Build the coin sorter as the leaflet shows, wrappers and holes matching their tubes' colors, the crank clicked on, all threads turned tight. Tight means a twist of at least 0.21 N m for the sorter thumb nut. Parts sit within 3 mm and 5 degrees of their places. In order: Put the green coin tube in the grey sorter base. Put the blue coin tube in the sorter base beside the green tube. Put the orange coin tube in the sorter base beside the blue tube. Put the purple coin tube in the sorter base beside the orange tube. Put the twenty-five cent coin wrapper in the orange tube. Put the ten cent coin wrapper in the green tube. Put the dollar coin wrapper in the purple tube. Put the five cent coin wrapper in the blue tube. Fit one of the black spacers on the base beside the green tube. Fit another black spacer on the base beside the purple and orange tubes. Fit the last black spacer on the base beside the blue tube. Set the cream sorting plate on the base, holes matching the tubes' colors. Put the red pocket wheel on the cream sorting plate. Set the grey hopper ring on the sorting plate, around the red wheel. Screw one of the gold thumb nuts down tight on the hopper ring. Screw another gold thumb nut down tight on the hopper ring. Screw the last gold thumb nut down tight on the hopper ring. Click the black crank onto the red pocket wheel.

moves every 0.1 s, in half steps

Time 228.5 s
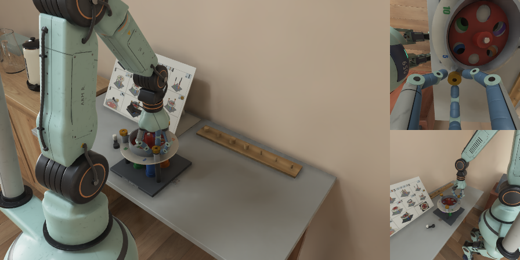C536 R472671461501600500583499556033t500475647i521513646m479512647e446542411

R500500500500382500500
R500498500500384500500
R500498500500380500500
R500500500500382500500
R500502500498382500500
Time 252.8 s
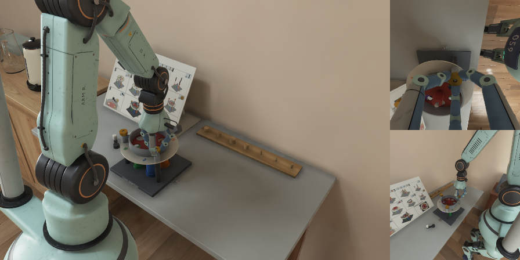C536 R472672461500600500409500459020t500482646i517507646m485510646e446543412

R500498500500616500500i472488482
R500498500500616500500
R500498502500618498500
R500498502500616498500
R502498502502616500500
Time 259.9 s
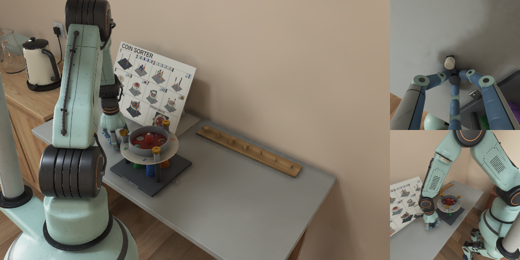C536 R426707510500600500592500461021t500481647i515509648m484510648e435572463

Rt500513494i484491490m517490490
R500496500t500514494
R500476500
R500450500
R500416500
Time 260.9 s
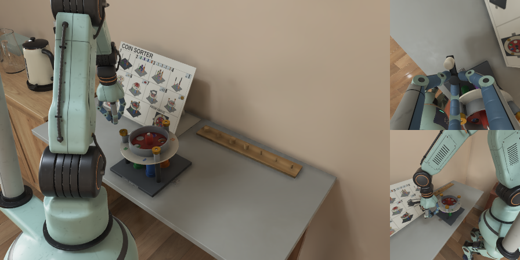C536 R428676508500600501599500485018t500483646i514508646m485509647e438554442

R530466479498414500500
R532476479498410498500
R532484477500410500500
R530486477500412500500
R531488475500410500500
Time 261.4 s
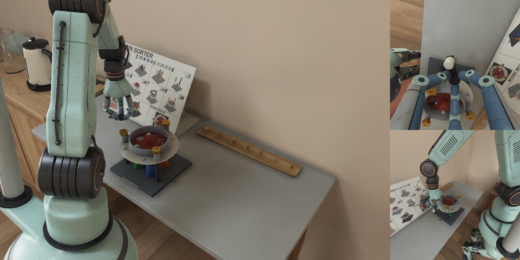C536 R437668501500600500573500568017t500483646i514508646m485509647e441550434

R530488477500408500500
R530490477500410500500
R530488477500410500500
R530488477498410500500
R530488477498410500500
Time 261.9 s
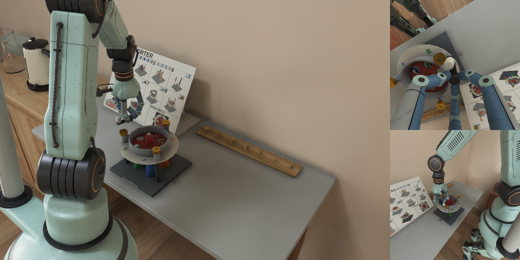C536 R446665495500600500497500600017t500483646i514508646m485509647e443547427

R530490477500410500500
R531488475500408500500
R531488475500410498500
R530488477500410500500
R530490477500410500500
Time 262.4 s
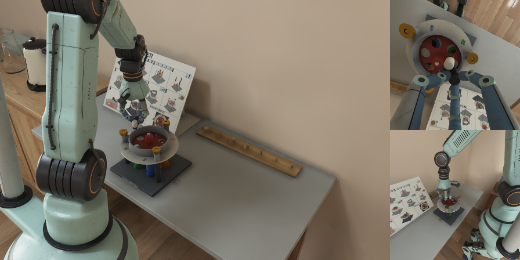C536 R454661488500600500423500563017t500483646i514508646m485509647e445545421

R532488477500410500500
R530488477500410500500i480490488m521486486
R528492479500414500500
R524506482500432498500
R517518488500452498500
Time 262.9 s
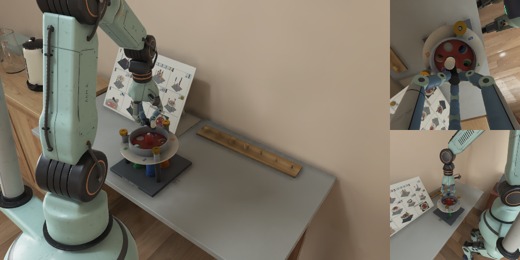C536 R462660482500600500400500491017t500483646i513508646m485508647e445543416

R509516493500474500500
R502506498500492500500
Rt500512495i487492493m516490491
hold
R498502500
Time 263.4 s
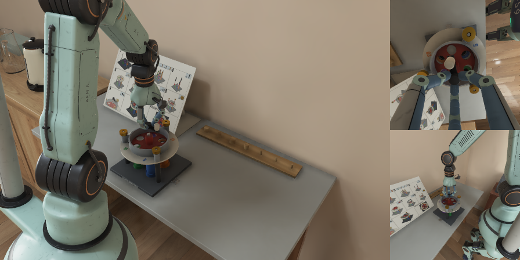C536 R463662481500600500402500479018t500482647i514508646m485508647e446544417

R498512500502498496500
R498524500505496494500
R498528500505496492500
R500526500505498494500
R500522500502498496500
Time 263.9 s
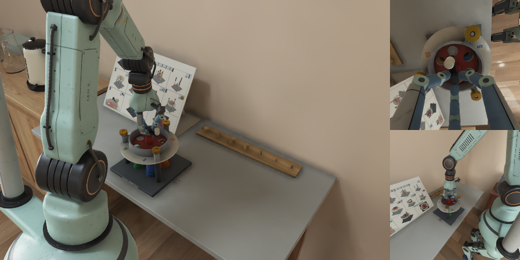C536 R463668482504600503403505476018t500482647i514508646m485508647e446544419

R500516500
hold
R500502498
hold
R500500500
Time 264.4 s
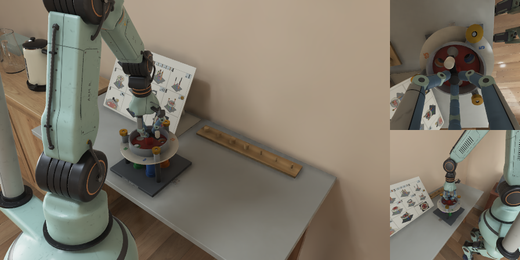C536 R463670482505600504403506476018t500482647i514508646m485508647e446545420

hold
Rt500510496i490494495m512493494
R500504500t500503499i497498499m504497498
R500506500t500499500i501501500m499500500
R500504500t500497500i502502500m497501500
Rt500497500i503502500m497502500
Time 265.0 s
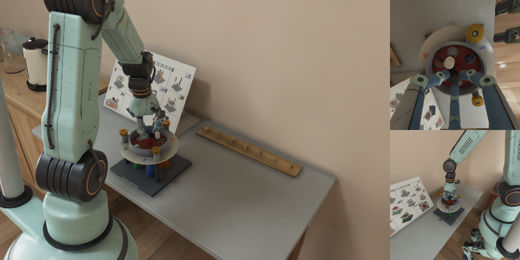C536 R463671482505600504403506476022t500480647i516509647m483509647e446545421

R502496500
R502490500i502501500
R502482500
R500478500i501501500
R500484500
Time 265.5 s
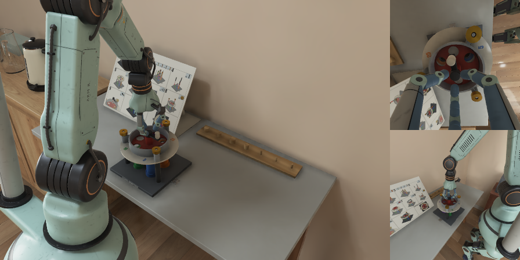C536 R463667481505600504403506476027t500478647i518510647m481510647e446544418

R500494500
hold
hold
Rt500507500i495497500m505498500
hold
Rt500507500i495497500m506497500
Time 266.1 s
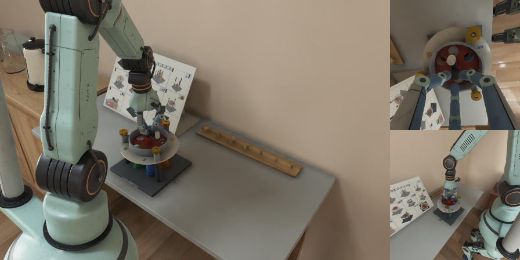C536 R463666481505600504403506476020t500483647i516509647m484509647e446544418

Rt500507499i495497499m506497499
Rt500507499i495497499m505497499
Rt500506500i495497500m505497500
Rt500505500m504498500
Rt500505500i496498500m504498500
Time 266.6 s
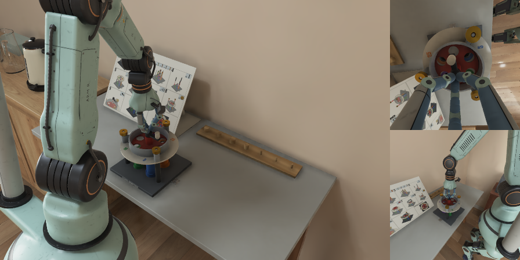C536 R463666481505600504403506476002t500493647i509505647m491505647e446544418

Ri495497500m505497500
Rm505497500
Rt500504498i496497498m504497498
Rt500506497i494496496m506496496
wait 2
R500504500
R500508500
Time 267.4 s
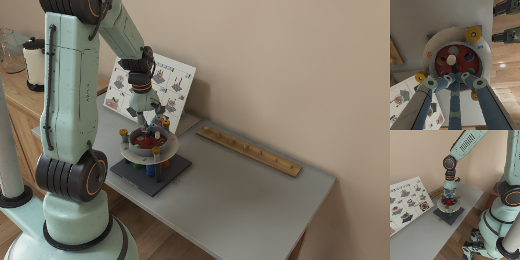C536 R463667481505600504403506476000t500494647i507504647m493504647e446544418

R500512500
R500516500
R500520500i495497497m505497497
R500526500t500508496i491495495m509495495
R500526500t500514492i484490489m516490489
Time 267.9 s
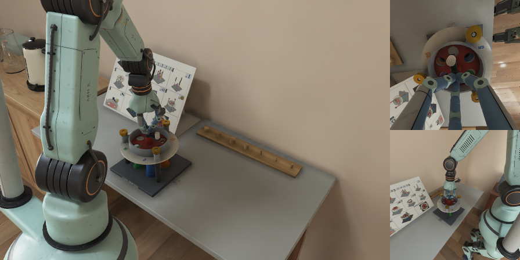C536 R463668481505600504403506476000t500494647i507504646m493504646e446544419

R500526500t500519489i477487484m522487484
R500520500
R500510500i479487485
R498500500
R498492500
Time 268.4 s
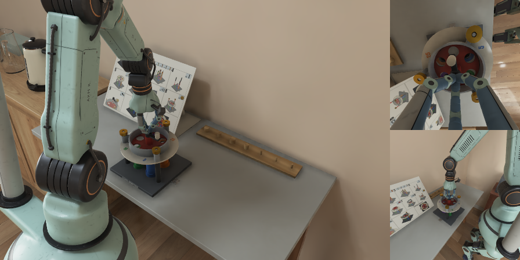C536 R463668482505600504403506476000t500495647i506504646m494504646e446544419

R500488500
Rt500518489
hold
R500500500
hold
Rt500515491i482488487m518488487
Rt500501496i495496494m506496494
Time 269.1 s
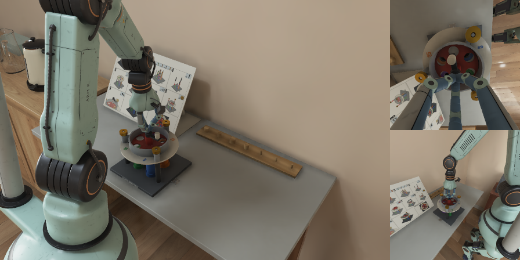C536 R463666481505600504403506476000t500495647i506504646m494504646e446544418

Rt500485499i510505499m490505499
Rt500481500i516509501m484509501
Ri514509502m486509502
hold
Rm497502500
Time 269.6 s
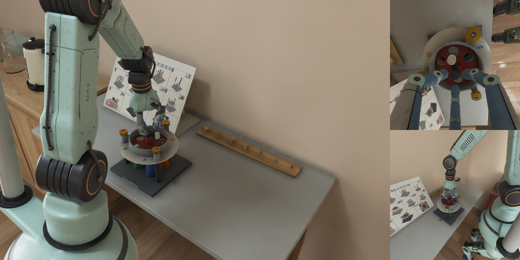C536 R463666481505600504403506476032t500476646i521513646m479513647e446544417

Ri501500500m499500500
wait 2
R500504500
R500512500
R500518500
R500522500
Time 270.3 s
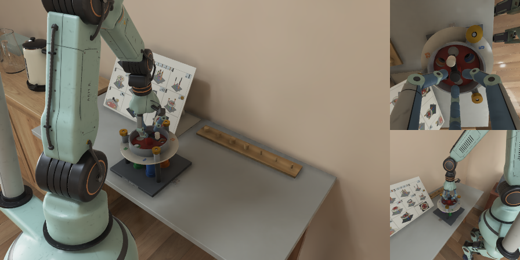C536 R463668482505600504403506476033t500476646i521512647m479512646e446544419

R500518500
hold
hold
hold
Rt500505500i496497500m504497500
hold
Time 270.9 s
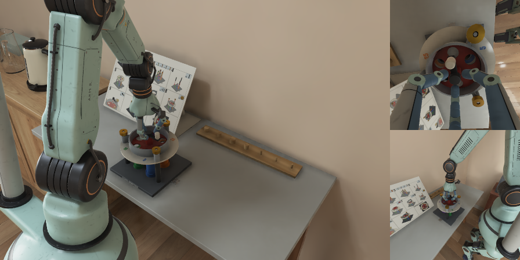C536 R463671482505600504403506476028t500478646i520511647m481511647e446545421

Rt500505500i496498500m504497500
Rt500505500i496498500m504497500
Rt500505500i496498500m504498500
Rt500499500i496497500m501500500
Rt500503499i496498498m504498498
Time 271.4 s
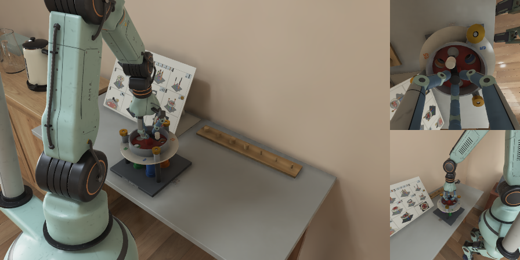C536 R463671482505600504403506476021t500481647i516509647m483510647e446545421

Rt500508496i491495495m511494494
Rt500511495i489494493m513492493
Ri489494494
Rt500509496
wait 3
R500498500
R500496500
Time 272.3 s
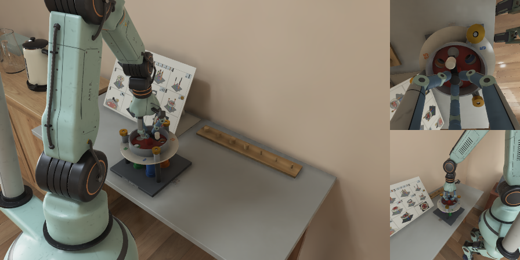C536 R463671482505600504403506476018t500483646i515508646m484509646e446545421

R500494500
hold
hold
hold
R500504500t500504498i495497497m506496497
R500506500t500499500i499500500m501500500
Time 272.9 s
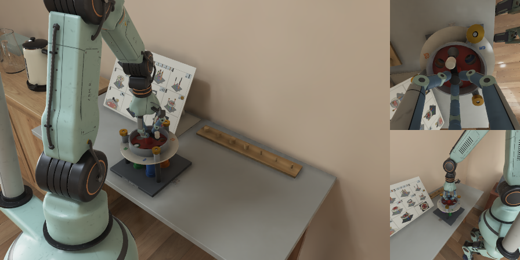C536 R463670482505600504403506476018t500483646i515508646m484509646e446545420

Rt500498500i502501500m498501500
R500498500t500496500i503502500m496502500
R500494500t500490500i509505500m491505500
R500488500t500481500i516510500m484509500
R500472500t500485500i514508500m487508500
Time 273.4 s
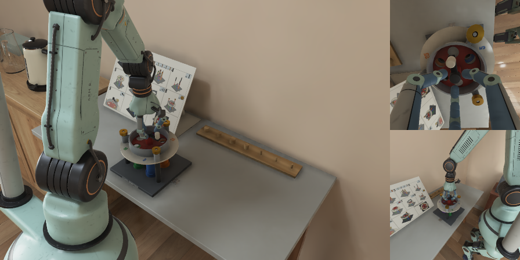C536 R463669482505600504403506476040t500471647i524513646m475514647e446545420

R498456498t500491500
R493440491i504502500
R486432483
R480426474
R477426470
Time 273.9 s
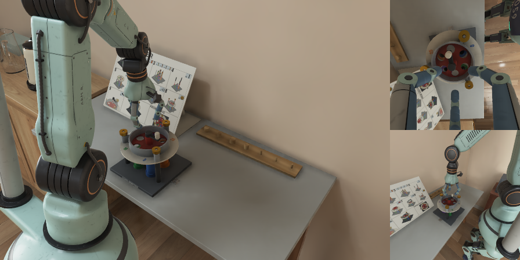C536 R461653478505600504403506476059t500462647i533519646m467519647e442541405

R480438474
R484454480
R491476489
hold
hold
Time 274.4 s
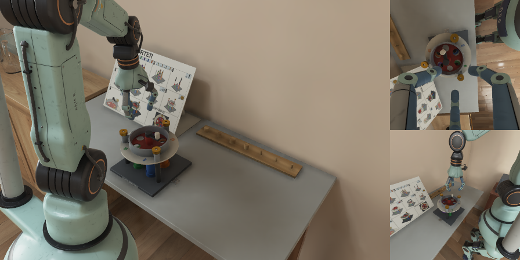C536 R457643473505600504403506476059t500462647i533519646m467519647e440540395

hold
hold
R500498500
hold
hold
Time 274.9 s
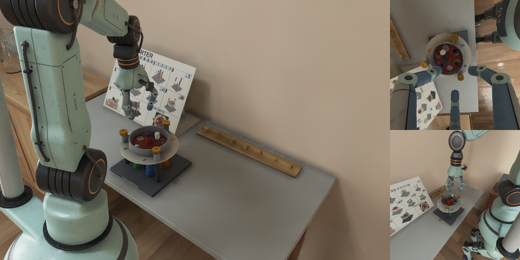C536 R457642473505600504403506476059t500462647i533519646m467519647e440540395

hold
hold
hold
hold
hold
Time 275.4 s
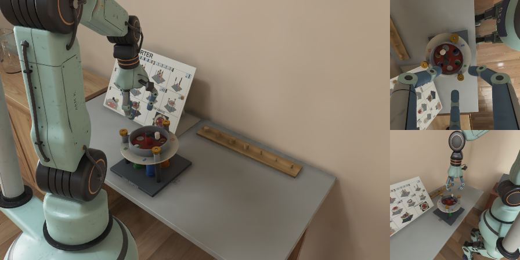C536 R457642473505600504403506476059t500462647i533519646m467519647e440540395

hold
hold
hold
hold
hold
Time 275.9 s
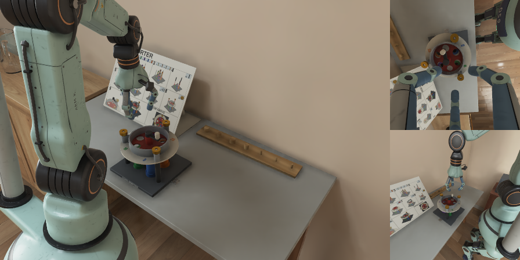C536 R457642473505600504403506476059t500462647i533519646m467519647e440540395

done
